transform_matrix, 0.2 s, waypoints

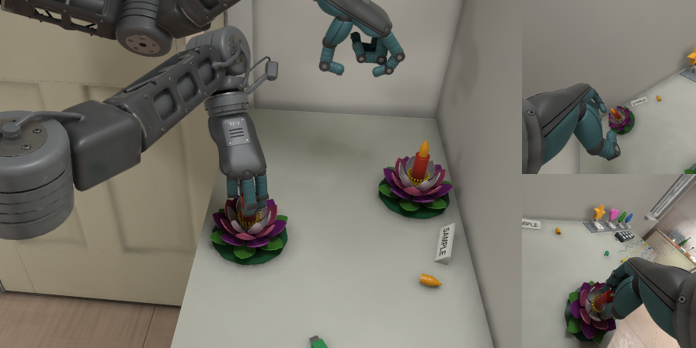R 553 36 86, 0 0 -100, 37 -93 0, 19, tips 13 29 124, 24 62 125, 6 63 125, -10 43 56. L 704 147 245, 0 -5 -100, -100 -1 0, 25, tips 16 -19 107, 16 -75 107, 6 -43 74, -10 -40 66. Base. Camera 639 -572 647, -9 76 -64, 99 11 0
right matrix: 0.927 0.374 0.004 0.553 0.374 -0.927 0.001 0.036 0.004 0.000 -1.000 0.086; gripper: 0.019; thumb: 0.013 0.029 0.124; index: 0.024 0.062 0.125; middle: 0.006 0.063 0.125; ring: -0.010 0.043 0.056
left matrix: 0.007 -1.000 0.000 0.704 -0.998 -0.007 -0.055 0.147 0.055 0.000 -0.998 0.245; gripper: 0.025; thumb: 0.016 -0.019 0.107; index: 0.016 -0.075 0.107; middle: 0.006 -0.043 0.074; ring: -0.010 -0.040 0.066
base: 0.000 0.000 0.000

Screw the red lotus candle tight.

right matrix: 0.839 0.544 0.004 0.552 0.544 -0.839 0.002 0.035 0.004 0.000 -1.000 0.088; gripper: 0.028; thumb: 0.014 0.024 0.124; index: 0.024 0.069 0.125; middle: 0.006 0.069 0.125; ring: -0.010 0.042 0.058
left matrix: 0.007 -1.000 0.000 0.703 -0.998 -0.007 -0.056 0.146 0.056 0.000 -0.998 0.245; thumb: 0.016 -0.020 0.107; middle: 0.006 -0.044 0.074; ring: -0.010 -0.040 0.065
